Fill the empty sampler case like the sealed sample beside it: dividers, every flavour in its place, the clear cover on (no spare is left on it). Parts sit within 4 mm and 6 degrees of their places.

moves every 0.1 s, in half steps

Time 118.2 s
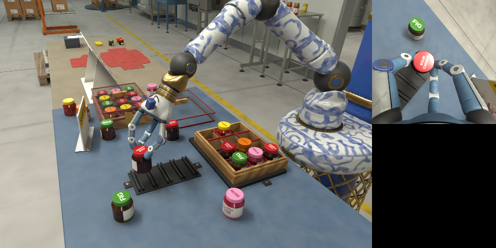C530 R475604405453574453428499570025t500451646i505503646m494503646e564523478

R603488553499434499500
R597490551497432497500
R589490548497432497500
R580492543497430497500e503576586
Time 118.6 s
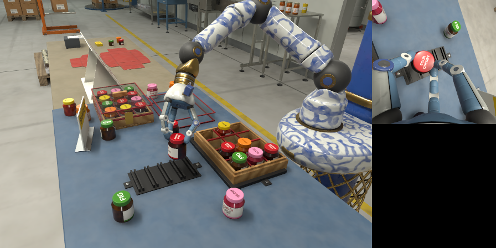C530 R494603414476574438406499535025t500451646i505503646m494503646e568532506

R571494538500430497500e493574558
R562494533500430497500
R557496530500430497500
R554496527500430497500
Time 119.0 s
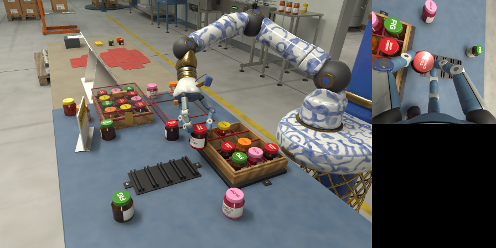C530 R509601422509575434401499486025t500451646i505503646m494503646e566544514

R548496525500432497500
R543496521500432497500
R540496518500432497500e463530463
R538498515500432497500e461528456
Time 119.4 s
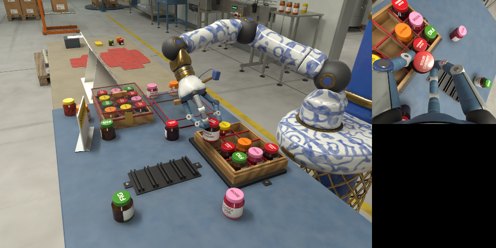C530 R520600428539575446420499440025t500451646i505503646m494503646e560550509

R535498515501432499500e464520451
R532496513501432499500
R532496510501432499500
R529498510501432499500e477486439
